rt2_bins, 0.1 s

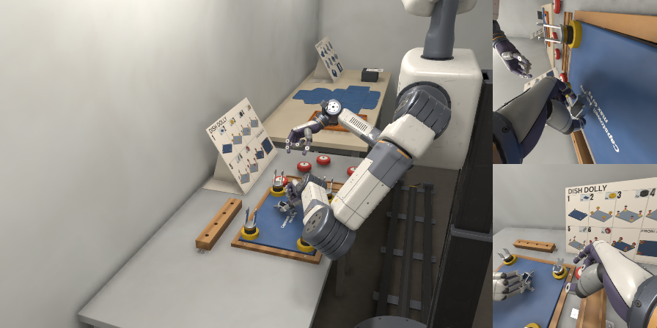R 488 -230 163, 1 70 -71, 100 0 1, 29, tips 15 16 124, 15 77 125, 6 44 74, -10 41 66, -22 40 59. L 463 -12 50, 70 -4 -72, 9 100 3, 30, tips 15 -16 124, 15 -77 125, 6 -44 74, -10 -40 66, -21 -40 60. Base. Camera 88 1218 847, 35 -83 -44, -93 -37 -4

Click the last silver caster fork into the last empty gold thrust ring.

0 128 128 128 128 128 128 177 128 128 128 128 128 128 128 128 128 128 128 128 128 128 128 128 128 128 128 128 128 175 128 128 128 128 128 128 128 128 128 128 128 128 128 128 128 128 128 128
